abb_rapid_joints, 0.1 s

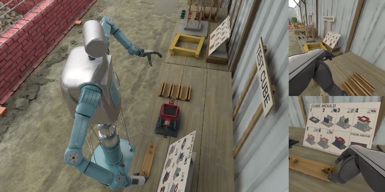R joints -30 44 7 79 -59 30 141, 289 -438 58, 19 59 -79, 95 -31 0, 24, tips 16 20 124, 15 73 125, 6 44 74. L joints 68 94 -108 121 -18 -36 173, 418 435 275, 63 -44 -64, -58 -82 0, 96, tips 15 26 115, 21 -119 116, 4 -120 117. Torso joints 488. Base. Camera 329 -1013 1421, -1 68 -73, 100 -1 -2
T_ROB_R: MoveAbsJ [-30.1,44.1,7.0,79.3,-59.2,29.6,141.3], vmax, fine, tool0;
T_ROB_R: g_MoveTo 23.5;
T_ROB_R: Set_thumb [15.6,20.0,124.5];
T_ROB_R: Set_index [15.0,73.3,125.4];
T_ROB_R: Set_middle [6.1,43.8,73.9];
T_ROB_L: MoveAbsJ [67.7,94.4,-107.5,121.2,-17.8,-36.1,172.8], vmax, fine, tool0;
T_ROB_L: g_MoveTo 96.0;
T_ROB_L: Set_thumb [15.0,25.6,114.9];
T_ROB_L: Set_index [21.2,-119.3,115.8];
T_ROB_L: Set_middle [4.4,-119.8,117.2];
Set_torso [488.2];
Set_base [0.0,0.0,0.0];

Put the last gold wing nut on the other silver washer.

T_ROB_R: MoveAbsJ [-27.4,43.8,3.4,78.9,-60.8,27.5,142.2], vmax, fine, tool0;
T_ROB_R: g_MoveTo 23.1;
T_ROB_R: Set_thumb [15.5,19.5,124.5];
T_ROB_R: Set_index [14.8,72.6,125.3];
T_ROB_R: Set_middle [5.9,43.7,73.8];
T_ROB_L: Set_thumb [15.5,26.7,115.0];
T_ROB_L: Set_index [21.2,-119.4,115.7];
T_ROB_L: Set_middle [4.4,-119.6,117.3];
Set_base [0.0,0.2,0.0];
